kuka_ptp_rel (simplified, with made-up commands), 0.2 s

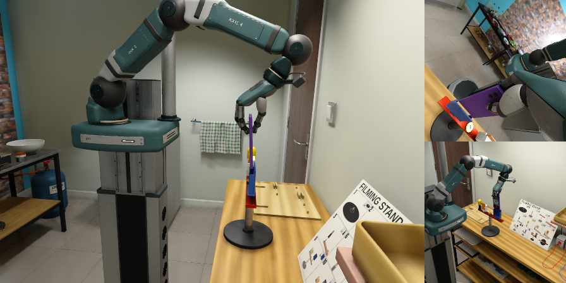R joints -78 42 72 102 161, 162 476 388, -20 3 -98, 6 -100 -5, 3, tips 15 38 124, 23 56 125, 7 55 126. Torso joints 836. Base. Camera 909 456 511, -97 -12 -21, -12 99 2

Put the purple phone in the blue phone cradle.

PTP_REL {A1 0.00, A2 0.97, A3 -0.73, A4 -0.23, A5 0.00}
GRIP(0.4)
